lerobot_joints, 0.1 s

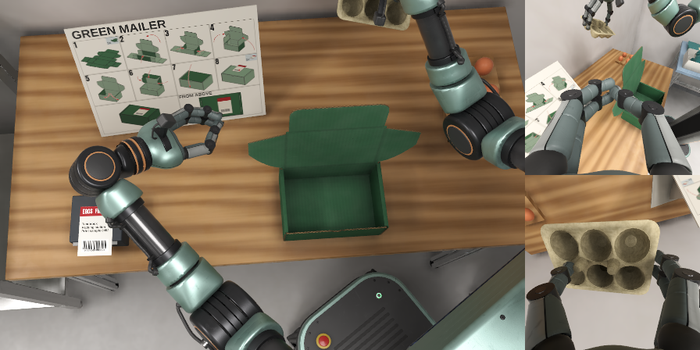R joints 45 4 86 -6 -109 -52, 665 -300 363, 37 -16 -91, 66 74 13, 109, tips 0 -63 147, 12 63 148, -12 63 148. L joints 47 11 64 78 -106 16, 615 115 393, -5 -91 -40, -100 6 0, 0, tips 0 4 145, 12 -5 146, -12 -4 146. Torso joints 850. Base. Camera 264 276 1322, 23 -18 -96, -61 -79 0
{"right_j1.pos": 44.8, "right_j2.pos": 4.1, "right_j3.pos": 86.5, "right_j4.pos": -5.9, "right_j5.pos": -108.8, "right_j6.pos": -52.0, "right_grip.pos": 87, "right_thumb_x.pos": 0.0, "right_thumb_y.pos": -63.1, "right_thumb_z.pos": 146.6, "right_index_x.pos": 11.5, "right_index_y.pos": 63.3, "right_index_z.pos": 147.8, "right_middle_x.pos": -11.5, "right_middle_y.pos": 63.0, "right_middle_z.pos": 147.7, "left_j1.pos": 46.6, "left_j2.pos": 10.6, "left_j3.pos": 64.4, "left_j4.pos": 77.6, "left_j5.pos": -105.6, "left_j6.pos": 16.4, "left_grip.pos": 0, "left_thumb_x.pos": 0.0, "left_thumb_y.pos": 4.0, "left_thumb_z.pos": 144.7, "left_index_x.pos": 11.5, "left_index_y.pos": -4.8, "left_index_z.pos": 146.2, "left_middle_x.pos": -11.5, "left_middle_y.pos": -4.4, "left_middle_z.pos": 146.1, "t1.pos": 849.5, "forward.pos": 0.0, "left.pos": 0.0, "turn_left.pos": 0.0}

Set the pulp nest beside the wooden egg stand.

{"right_j1.pos": 44.7, "right_j2.pos": 4.2, "right_j3.pos": 86.6, "right_j4.pos": -5.8, "right_j5.pos": -108.8, "right_j6.pos": -52.1, "right_grip.pos": 75, "right_thumb_x.pos": 0.0, "right_thumb_y.pos": -47.8, "right_thumb_z.pos": 148.7, "right_index_x.pos": 11.5, "right_index_y.pos": 51.3, "right_index_z.pos": 149.7, "right_middle_x.pos": -11.5, "right_middle_y.pos": 51.6, "right_middle_z.pos": 149.9, "left_j1.pos": 46.5, "left_j2.pos": 10.5, "left_j3.pos": 64.7, "left_j4.pos": 77.6, "left_j5.pos": -105.6, "left_j6.pos": 16.5, "left_grip.pos": 0, "left_thumb_x.pos": 0.0, "left_thumb_y.pos": 2.6, "left_thumb_z.pos": 144.3, "left_index_x.pos": 11.5, "left_index_y.pos": -4.4, "left_index_z.pos": 145.6, "left_middle_x.pos": -11.5, "left_middle_y.pos": -2.6, "left_middle_z.pos": 145.3, "t1.pos": 849.6, "forward.pos": 0.0, "left.pos": 0.0, "turn_left.pos": 0.0}
